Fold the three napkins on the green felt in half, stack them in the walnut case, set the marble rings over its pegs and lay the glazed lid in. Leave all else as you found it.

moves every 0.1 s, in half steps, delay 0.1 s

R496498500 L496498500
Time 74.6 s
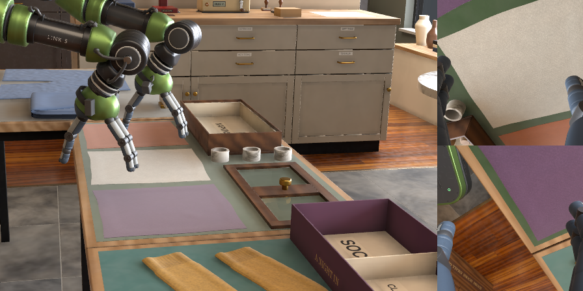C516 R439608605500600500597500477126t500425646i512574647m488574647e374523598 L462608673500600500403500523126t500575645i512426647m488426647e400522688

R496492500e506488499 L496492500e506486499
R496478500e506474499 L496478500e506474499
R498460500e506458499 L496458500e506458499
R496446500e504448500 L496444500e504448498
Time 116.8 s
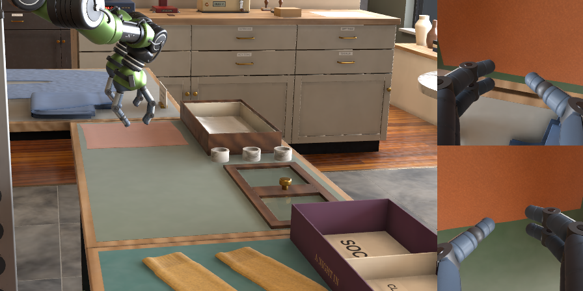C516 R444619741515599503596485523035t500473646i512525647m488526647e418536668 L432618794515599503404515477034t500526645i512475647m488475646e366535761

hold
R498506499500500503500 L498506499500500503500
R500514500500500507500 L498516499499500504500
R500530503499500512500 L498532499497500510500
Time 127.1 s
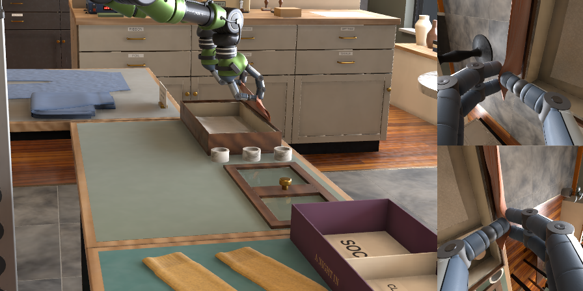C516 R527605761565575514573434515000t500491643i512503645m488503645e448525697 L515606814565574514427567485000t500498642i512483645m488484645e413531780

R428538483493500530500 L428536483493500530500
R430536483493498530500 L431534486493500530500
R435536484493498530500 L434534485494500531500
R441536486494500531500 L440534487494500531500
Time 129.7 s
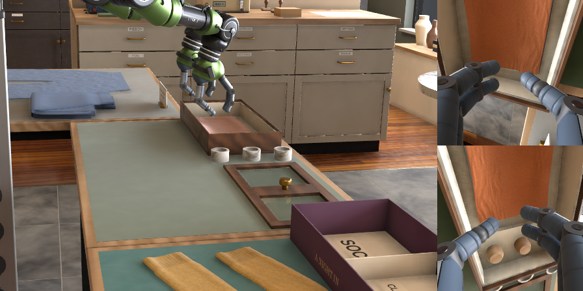C516 R501612755530595508593469521025t500478645i512520647m488520646e446526695 L488612808531595506407531480024t500521646i512480646m488480646e409532779

R497472470514466485500t500486500i500514500m500514500 L486462509500498493500t500505500
R499484462516454482500 L480472513500498493500
R498492456517444478500m500505500 L478478516500500493500
R498494453515440476500 L475480516500500493500
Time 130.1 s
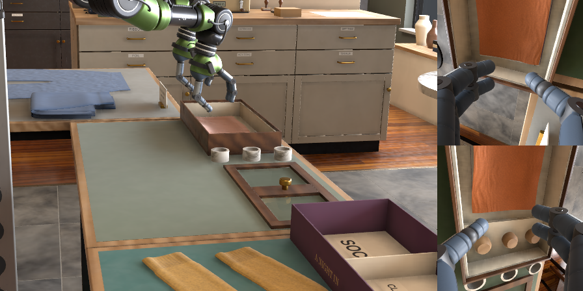C516 R501607751535591523583458537051t500465645i512533647m488533646e438531686 L486605810535594507409535480035t500526646i512475646m488475646e404534777

R498496453512438477500 L477480518500500493500
R499496454510436477500 L474482518500500493500
R499498454507436478500 L477482518500500493500
R500498453504436478500 L474482518
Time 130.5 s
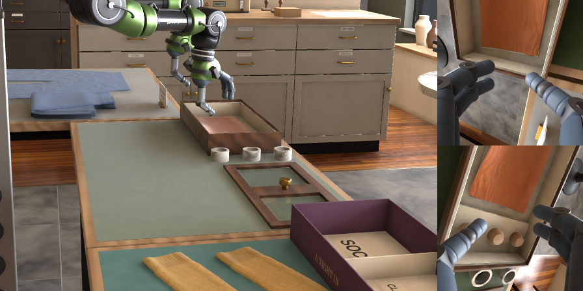C516 R501606744535584541561446558053t500464645i512534647m488534646e429535675 L482602813538592507410539480035t500527646i512474646m488474646e399535776

R499496454501436478500 L477482518500500493500
R501496456498436479500 L477482518
R500496457496436479500 L475482516500500493500
R500496457493436480500 L477482518502500494500
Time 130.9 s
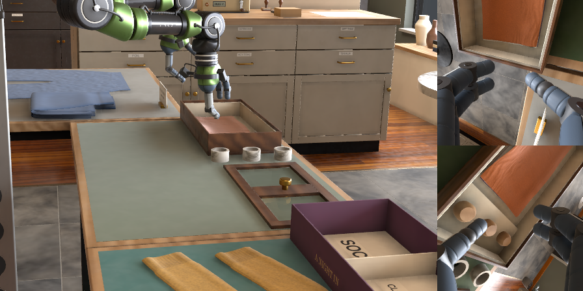C516 R502606736525579556522439576053t500464645i512535647m488534646e423536669 L478599816542590507412543480035t500527646i512474646m488474646e394535775

R500496457491436478500 L475482516502500494500
R500496457487436478500 L477482518502500494500
R501496458484436478500 L477482518502500494500
R500494460482438481500 L477482518502500494500
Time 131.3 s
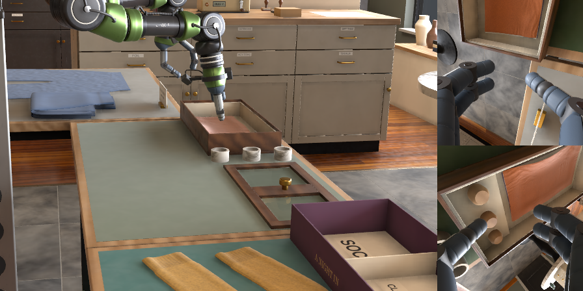C516 R502605728513580559483443581053t500464645i512534647m488534646e419536666 L474596820546589507413546481035t500527646i512474646m488474646e391536774

R500494460479438482500 L475484516502500494500
R500494460476440482500 L478482516503500492500
R500494463474440481500 L476484515
R500494463473440482500 L476482515502500494500
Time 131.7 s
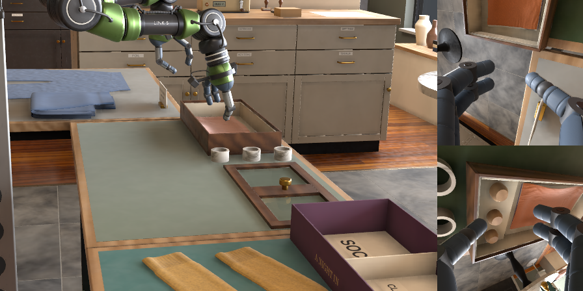C516 R502605721501586550448458574053t500464645i512535647m488534646e417536664 L470593823549587508415550481035t500527646i512474646m488474646e387536772

R499494462470442483500 L477482518502500494500
R500494463468442483500 L477482518502500494500
R499494464466444482500 L477484518504500495500
R499496464465446484500 L478484516504500495500
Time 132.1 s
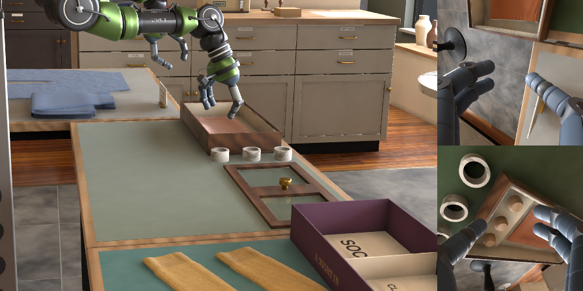C516 R502604715495594533421477556053t500464645i512535647m488534646e416536664 L466590826552585509417553482035t500527646i512474646m488474646e385536771

R496496465464448485500 L478484516504500495500
R498494469465452486500 L480484513504500495500
R498496473468460489500 L482486511504500495500
R497496480476470492500 L487490508
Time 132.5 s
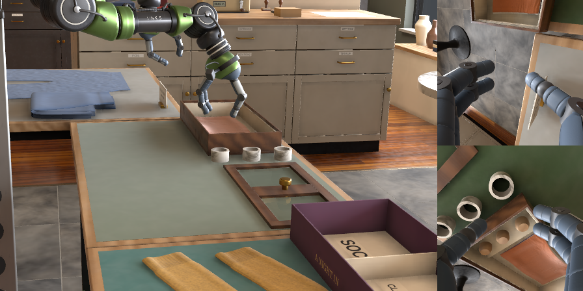C516 R502603708497599511405494532053t500464645i512535647m488534646e414536663 L463588829554583511419556483035t500527646i512474646m488474646e383536769

R498498486482480494500 L491494506
R499498492
hold
hold
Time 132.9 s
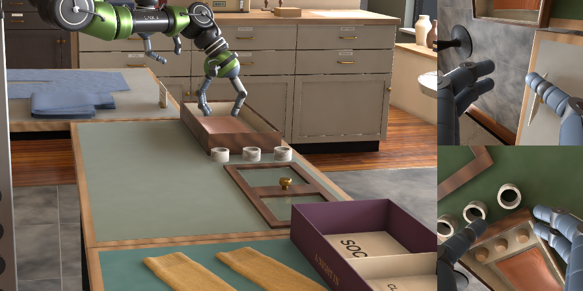C516 R502603706500600500402500521053t500464645i512535647m488534646e413536662 L462587830555583511419556483035t500527646i512474646m488474646e382536768

hold
R498504499 L498502499
R498518499e502518501 L498516499e500518500
R498536499e502536501 L498534499e500536500
R498550499e502550501 L498550499e500550500
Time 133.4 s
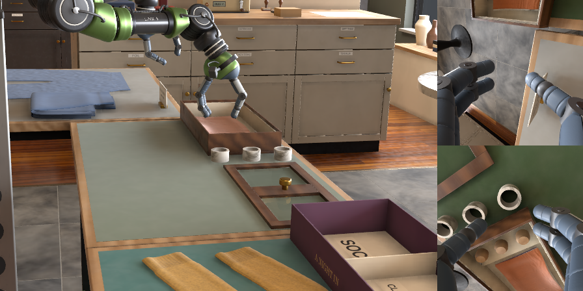C516 R502605706500600500402500521053t500464645i512535647m488534646e413537662 L462588830555583512419556483035t500527646i512474646m488474646e382537768

R498552499e502552501 L498552499e500552500
R498546499e500552500 L498546499e500552500
R498532499e500540500 L498532499e500540500
hold
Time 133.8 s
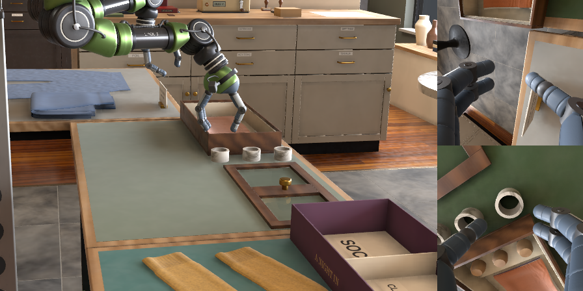C516 R502614706500600500402500521053t500464645i512535647m488534646e413546662 L462597830555583512419556483035t500527646i512474646m488474646e382546768

hold
hold
hold
hold
R500512500500496500500
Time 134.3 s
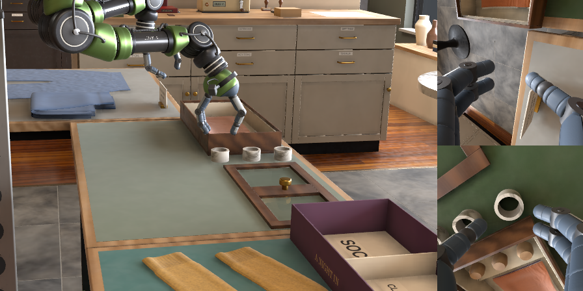C516 R502615706500600500402500521053t500464645i512535647m488534646e413548662 L462599830555583512419557483035t500527646i512474646m488474646e382549768

R503528500500492500500
R503544500500492500500
R503552500500492500500
R501552498
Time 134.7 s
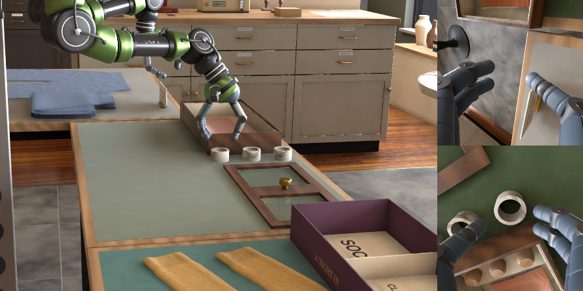C516 R503620706500600500401500517053t500464645i512535647m488534646e414548662 L462599830555583512419556483035t500527646i512474646m488474646e382549768

R500546497t500504500i500496500m500496500
R498534499t500505500i500495500m500495500
R498522499t500505500i500495500
R498512499t500505500i500495500m500495500
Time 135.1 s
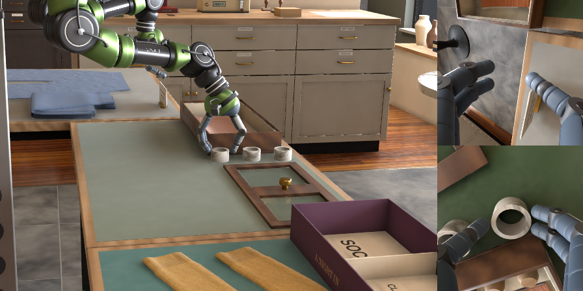C516 R503628706499600500401500515048t500467645i512532647m488532646e416549663 L462599830555583512419556483035t500527646i512474646m488474646e382549768

Rt500505500i500495500m500495500
Rt500505500i500495500m500495500
R498500499t500501500i500499500m500499500
Rt500504499i500497499m500497499 L498498499
Rt500509497i500494498m500494498
Rt500512497i500492498m500491498
Rt500511497i500492498
Ri500491498
hold
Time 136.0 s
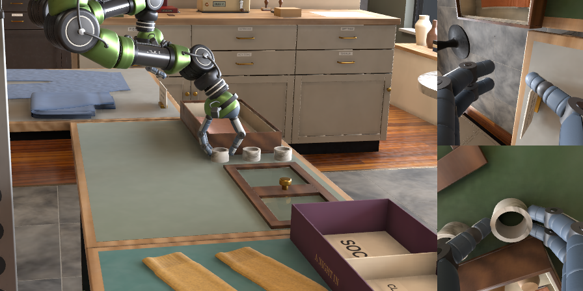C516 R503629706500600500401500515039t500472645i512527646m488528646e416549664 L462598830555583512419556483035t500527646i512474646m488474646e382549768

R500500500m500491498
hold
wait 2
R498488499
R497474500
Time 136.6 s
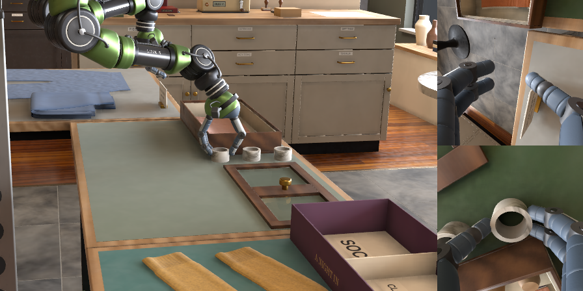C516 R503629706500600500401500515039t500472645i512527646m488528646e416549664 L462599830555583512419556483035t500527646i512474646m488474646e382549768

R499450502500502500500
R498432506500506500500
R499426514500516500500
R498432526500528500500
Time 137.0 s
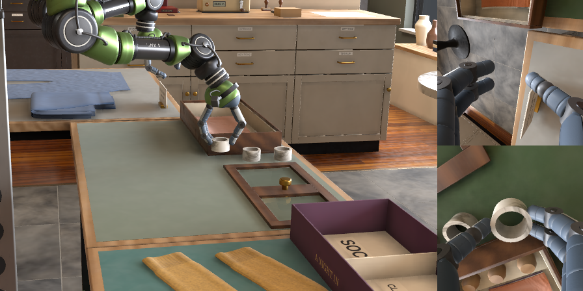C516 R503621707500600500402500518039t500472645i512527646m488528646e415549663 L462598830555583512419556483035t500527646i512474646m488474646e382549768

R498446536500538500500
R498458543500542500500
R496472545500546500500
R498482546500546500500
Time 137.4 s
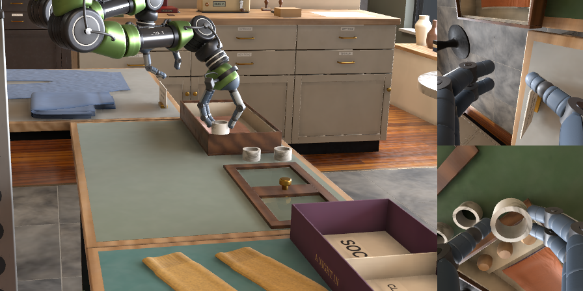C516 R503611713500600500408500539039t500472645i512527646m488528646e418548665 L462599830555583512419556483035t500527646i512474646m488474646e382549768

R496490545500548500500
R496496545500546500500
R496500545500546500500
R498504546499546502500
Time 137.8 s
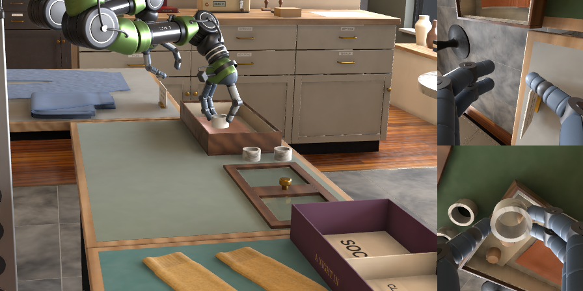C516 R502610721500600500423500564039t500472645i512527646m488528646e425548672 L462599830555583512419556483035t500527646i512474646m488474646e382549768

R498506543499546502500
R497510540500542500500
R497510530500534500500
R499508522500524500500
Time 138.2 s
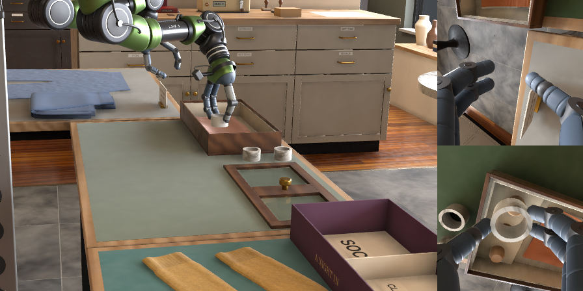C516 R502611728500600500440500580039t500472645i512527646m488528646e432546680 L462599830555583512419556483035t500527646i512474646m488474646e382549768

R499504512
hold
R498500499
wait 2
R500508497
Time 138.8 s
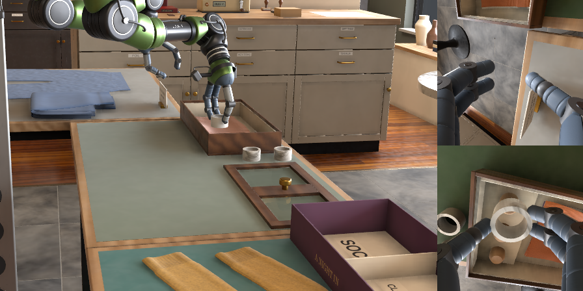C516 R502613731500600500449500586039t500472645i512527646m488528646e435544684 L462599830555583512419556483035t500527646i512474646m488474646e382549768

R498520496
R498534496
R498544496
R500546497
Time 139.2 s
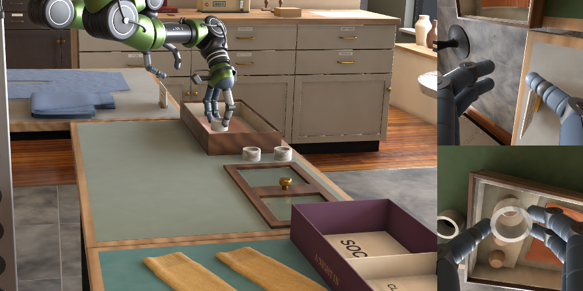C516 R502616731500600500449500586039t500472645i512527646m488528646e435544684 L462599830555583512419556483035t500527646i512474646m488474646e382549768

R500542497
R498530499
R497518498
R497508498
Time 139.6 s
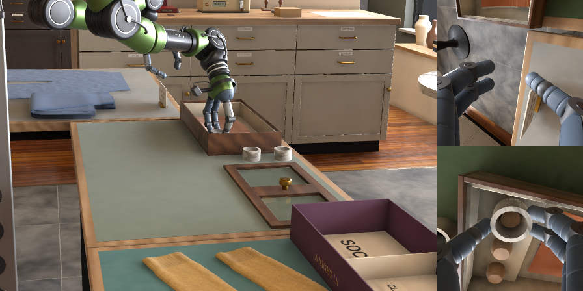C516 R502623731500600500449500586039t500472645i512527646m488528646e436544686 L462599830555583512419556483035t500527646i512474646m488474646e382549768

Rt500508499i500493499m500493499
Rt500503500i500498500m500498500
Rt500499500i500501500m500501500
Rt500498500i500502500m500502500
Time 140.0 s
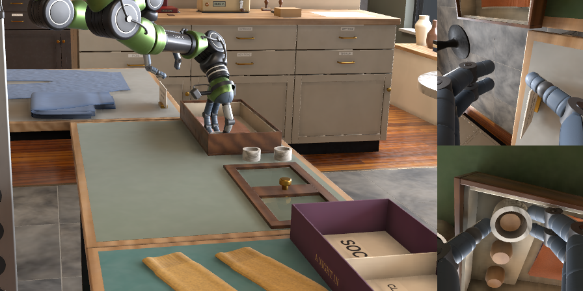C516 R502625731500600500449500586039t500471645i512527647m488528646e436544686 L462599830555583512419556483035t500527646i512474646m488474646e382549768

Rt500497500i500503500m500503500
R498500499
hold
Ri500502500
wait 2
R500490497
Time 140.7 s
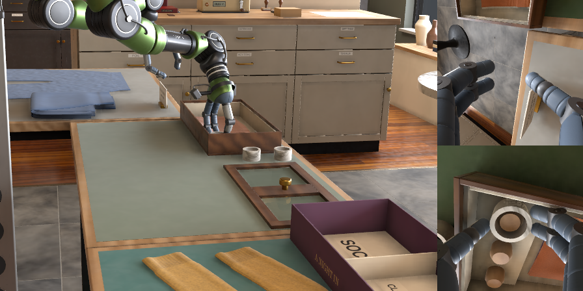C516 R502625731500600500449500586046t500468646i512531647m488531647e436544686 L462599830555583512419556483035t500527646i512474646m488474646e382549768

R500476497
R501456496500498500500
R502444494500496500500t500496500i500503500m500503500
R512446484500484500500
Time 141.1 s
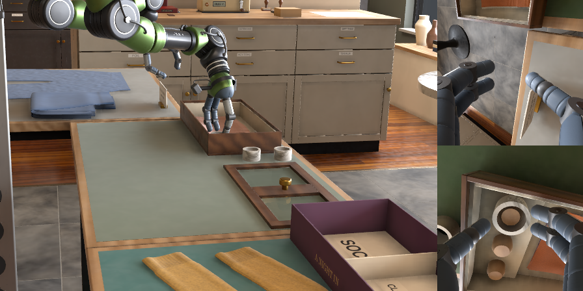C516 R502620731500600500449500586046t500468646i512532647m488531647e436544685 L462599830555583512419556483035t500527646i512474646m488474646e382549768

R522458474500474500500
R532474464500464500500
R537484460500458500500
R540488457500454500500
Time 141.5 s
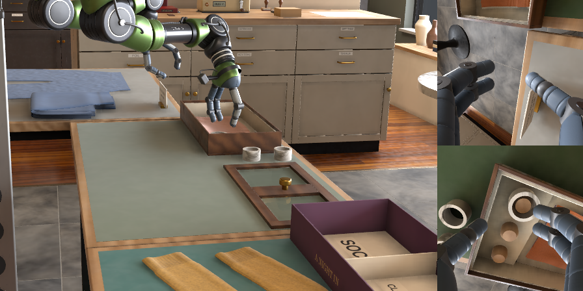C516 R506613726500600500436500577052t500465645i512534647m488534646e434545681 L462599830555583511419556483035t500527646i512474646m488474646e382549768

R540490457501454498500
R538494456501454498500
R540500457501454498500
R541506456501454498500
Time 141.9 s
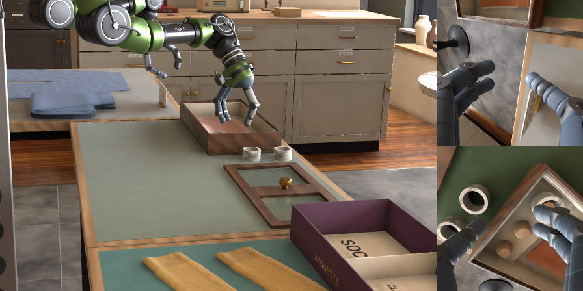C516 R513612719499600500417499555053t500465645i512534647m488534646e432546676 L462599830555583511419556483035t500527646i512474646m488474646e382549768

R540510457501454498500
R536512459498458499500
R531512466498464499500
R522510474500474497500
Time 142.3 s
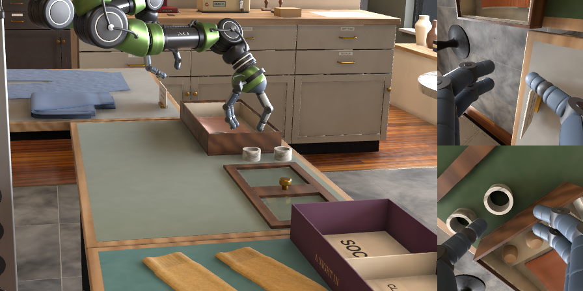C516 R520614712499600500405500531053t500465645i512534647m488534646e431547673 L462599830555583512419556483035t500527646i512474646m488474646e382549768

R514506481501482498500
hold
R502500494500496500500
hold
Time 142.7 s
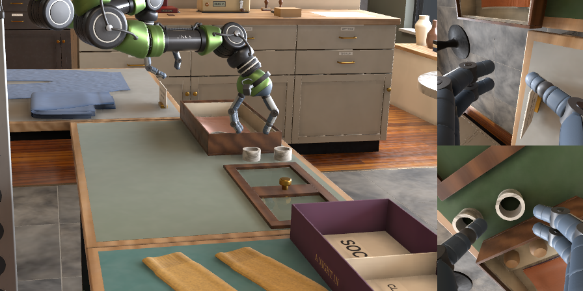C516 R523615709500600500402500521053t500465645i512534647m488534646e431547672 L462598830555583512419556483035t500527646i512474646m488474646e382549768

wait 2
R500512500
R500526500
R500544500
R500552497
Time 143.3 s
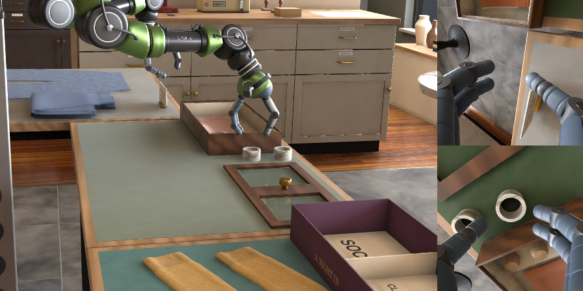C516 R523616709500600500402500521053t500465645i512534647m488534646e431547672 L462599830555583512419556483035t500527646i512474646m488474646e382549768

R500554497
R498546499t500504500i500496500m500496500
R498534499t500505500i500495500m500495500
R498522499t500505500i500495500
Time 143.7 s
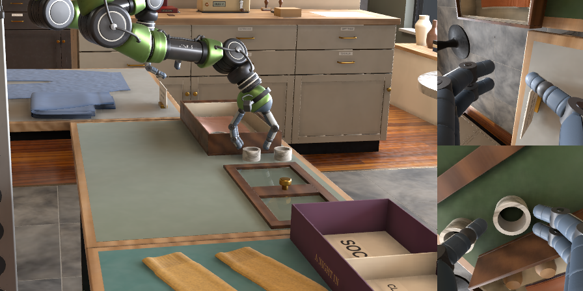C516 R524626709500600500402500521052t500465645i512534647m488533646e433546673 L462599830555583512419556483035t500527646i512474646m488474646e382549768

R498512499t500505500i500495500m500495500
Rt500505500i500495500m500495500
Rt500501500i500495500m500500501
Ri500498500m500501500
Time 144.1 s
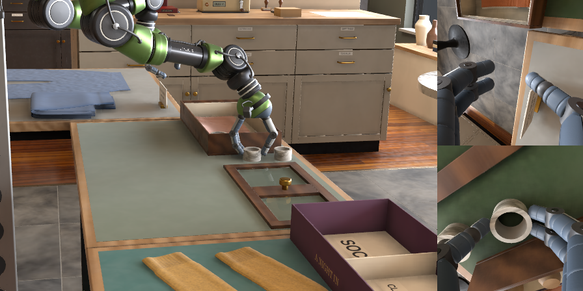C516 R524629709500600500402500521041t500470646i512528647m488529647e434546674 L462598830555583512419556483035t500527646i512474646m488474646e382549768

Rt500505499i500497499m500496499
Rt500510497i500495498m500493498
Rt500512497i500492498m500491498
R498498499t500508498i500494499m500494499
R498488499m500493499
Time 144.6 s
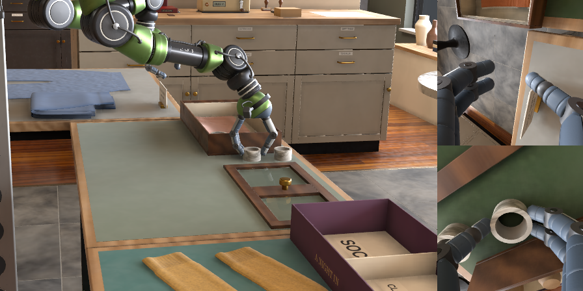C516 R524629709500600500402500521039t500472645i512527646m488529647e434546674 L462599830555583512419556483035t500527646i512474646m488474646e382549768

R498476499t500509498i500493498m500492498
R499456502
R496438505500504500500
R494426518500512500500
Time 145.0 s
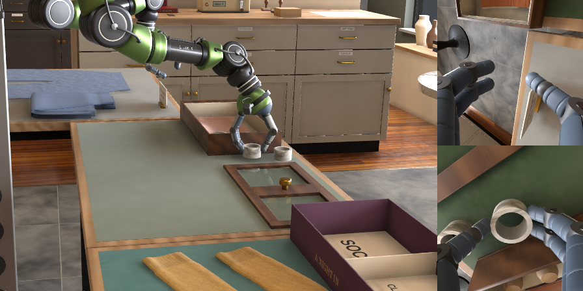C516 R524626709500600500402500521039t500472645i512527646m488529647e433546673 L462599830555583512419556483035t500527646i512474646m488474646e382549768

R490424530500520500500t500510497i500492498m500491498
R485436546500530500500
R481452558500536500500
R481470566500540500500t500510498
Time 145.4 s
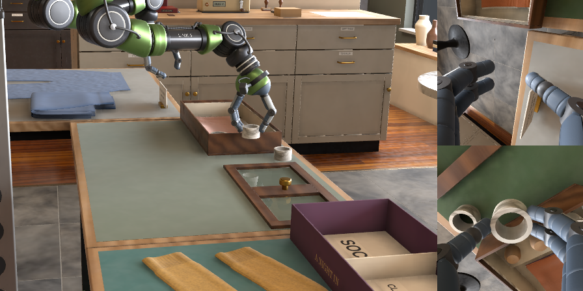C516 R522614714500600500405500531039t500472645i512527646m488529647e432546674 L462598830555583512419556483035t500527646i512474646m488474646e382549768

R480486567500542500500
R480498567500542500500
R482508564500540500500
R483512552500534500500
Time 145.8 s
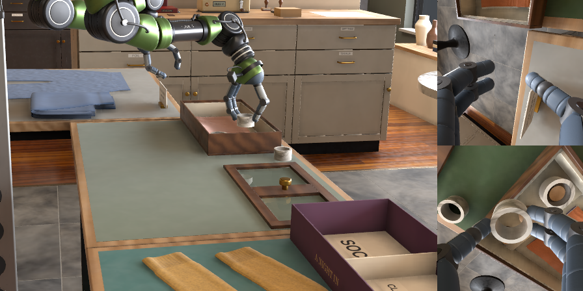C516 R519610726500600500416500554039t500472645i512527646m488529647e437544681 L462599830555583512419556483035t500527646i512474646m488474646e382549768

R487512538500524500500
R493508520500514500500
hold
hold
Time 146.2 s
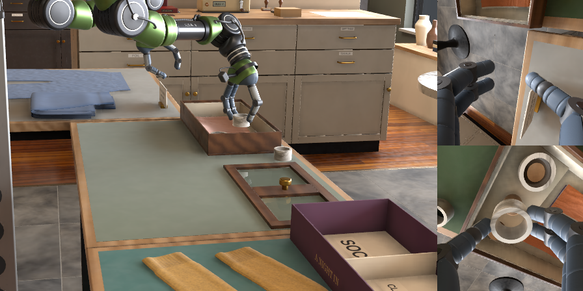C516 R517613733501600500426501567039t500472645i512527646m488529647e441542687 L462599830555583512419556483035t500527646i512474646m488474646e382549768

R497498498502500501500
hold
hold
R498508499
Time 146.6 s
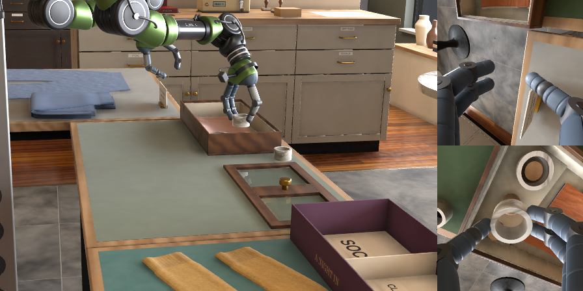C516 R517613734500600500426500567039t500472645i512527646m488529647e441542687 L462599830555583512419556483035t500527646i512474646m488474646e382549768

R498520499
R498536499
R498546499
R498546499
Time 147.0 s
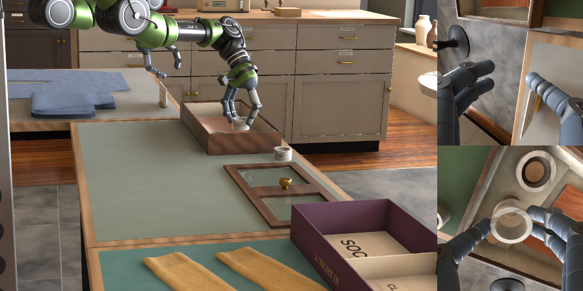C516 R517616734500600500426500567039t500472645i512527646m488529647e442542688 L462599830555583512419556483035t500527646i512474646m488474646e382549768

R498540499
R498528499
R500516497
R500508497
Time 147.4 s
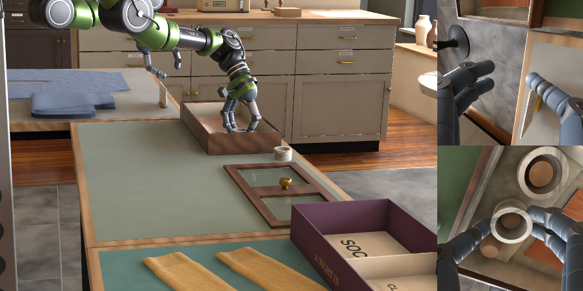C516 R517623734500600500426500567039t500472645i512527646m488529647e443541689 L462599830555583512419556483035t500527646i512474646m488474646e382549768

Rt500508499i500494499m500493499
R498502499t500503500i500498500m500498500
Rt500499500i500501500m500501500
Rt500498500i500502500m500502500
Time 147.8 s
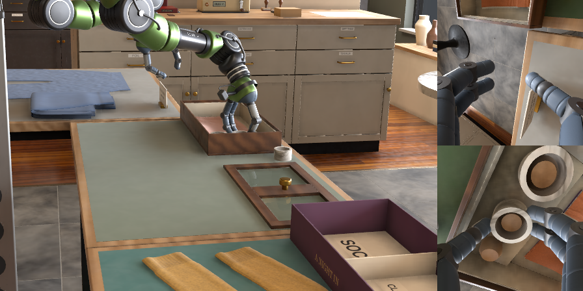C516 R517625734500600500426500567040t500472645i512527646m488529647e444540690 L462599830555583512419556483035t500527646i512474646m488474646e382549768

Rt500497500i500503500m500503500
hold
Rm500501500
Rt500499500i500502500
Rt500499500
hold
Rt500499500
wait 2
R498490499
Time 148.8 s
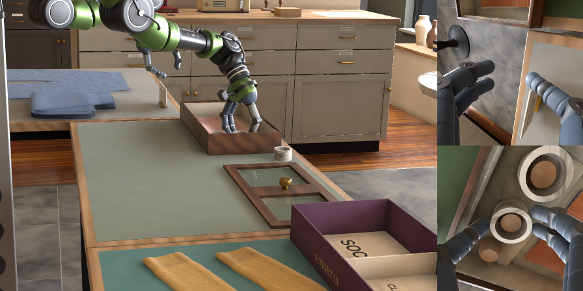C516 R517625734500600500426500567047t500467645i512531647m488532647e444540690 L462599830555583512419556483035t500527646i512474646m488474646e382549768

R498480499
R500462497
R503450492500498500500t500497500i500503500m500503500
R519446482500494500500
